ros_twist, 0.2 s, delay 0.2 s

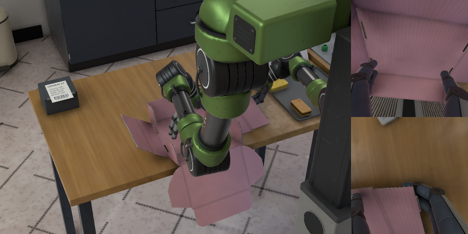R 608 -239 810, 30 24 -92, -16 -94 -29, 77, tips 0 -100 130, 12 -6 137, -12 -6 136. L 545 29 861, 1 -1 -100, -4 -100 1, 126, tips 0 75 145, 12 -74 147, -12 -74 146. Base. Camera -667 764 2009, 69 -38 -62, -49 -87 -1

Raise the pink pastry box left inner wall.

right_twist: {linear: {x: -0.003, y: 0.001, z: 0.002}, angular: {x: 0.00, y: 0.00, z: 0.00}}
right_gripper: {position: 0.077}
right_thumb: {thumb_x: 0.000, thumb_y: 0.000, thumb_z: 0.000}
right_index: {index_x: 0.000, index_y: 0.000, index_z: 0.000}
right_middle: {middle_x: 0.000, middle_y: 0.000, middle_z: 0.000}
left_twist: {linear: {x: 0.008, y: -0.002, z: -0.092}, angular: {x: 0.03, y: 0.01, z: -0.01}}
left_gripper: {position: 0.126}
left_thumb: {thumb_x: 0.000, thumb_y: 0.000, thumb_z: 0.000}
left_index: {index_x: 0.000, index_y: 0.000, index_z: 0.000}
left_middle: {middle_x: 0.000, middle_y: 0.000, middle_z: 0.000}
cmd_vel: {linear: {x: 0.000, y: 0.000}, angular: {z: 0.00}}
